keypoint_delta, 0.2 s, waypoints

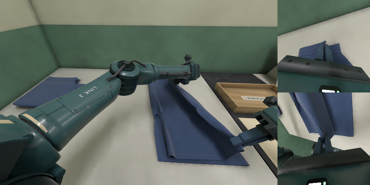R 283 317 181, -63 77 3, 77 63 -6, 10. L 197 346 607, -10 58 81, 85 47 -23, 5. Base. Head 26 37. Camera 1206, 0 60 80, 100 0 0

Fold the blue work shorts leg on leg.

R514526498492491501483488502 L503507500494495503503498501 B500500500 E500500
